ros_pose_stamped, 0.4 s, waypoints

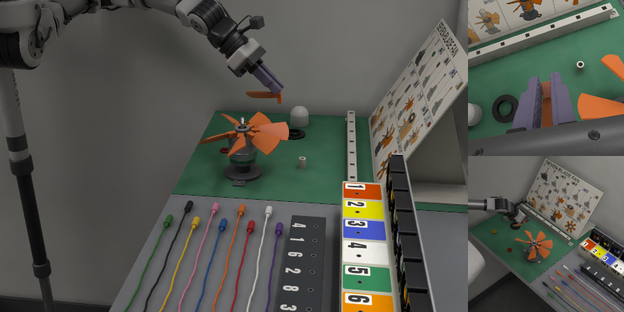R 783 143 982, 72 -11 -68, -14 -99 2, 11. Base. Camera 909 -1207 1437, -15 90 -42, 99 16 -1
pose: {position: {x: 0.7835, y: 0.1434, z: 0.9822}, orientation: {x: 0.915, y: -0.059, z: 0.398, w: 0.035}}
gripper: {position: 0.0114}
base: {forward: 0.0000, left: 0.0000, turn_left: 0.000}

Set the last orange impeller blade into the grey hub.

pose: {position: {x: 0.7100, y: 0.0505, z: 0.9965}, orientation: {x: 0.918, y: -0.090, z: 0.381, w: 0.056}}
gripper: {position: 0.0004}
base: {forward: 0.0001, left: -0.0001, turn_left: 0.000}
